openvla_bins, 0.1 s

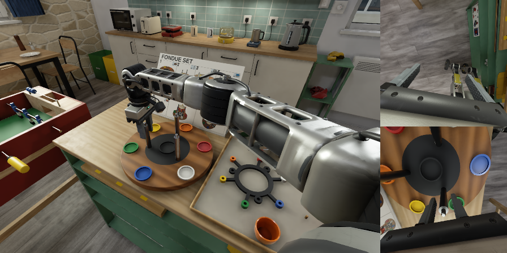R -158 19 644, 0 79 61, -36 56 -74, 36. L -436 195 107, 0 80 61, 82 -34 45, 110. Base. Head -34 37. Camera 506, 0 -80 -61

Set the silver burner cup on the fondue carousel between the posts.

128 122 123 128 129 129 84 128 128 128 128 128 128 255 128 128 128 128 128
